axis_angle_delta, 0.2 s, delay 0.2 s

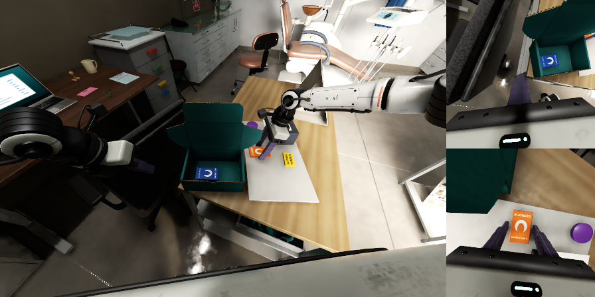R 542 -224 824, 2 22 -97, 99 -10 0, 65. L 421 188 940, 31 -25 -92, -17 -96 21, 0. Base. Head -7 50. Camera 147 -9 1332, 64 -8 -76, -12 -99 0

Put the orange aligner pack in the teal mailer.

right position: -0.2 0.4 0.9; rotation: 0.00 0.00 1.00 4.0; gripper: 4.8
left position: 0.0 0.0 0.0; rotation: 0.65 0.65 0.39 0.1
base: 0.0 0.0 0.0
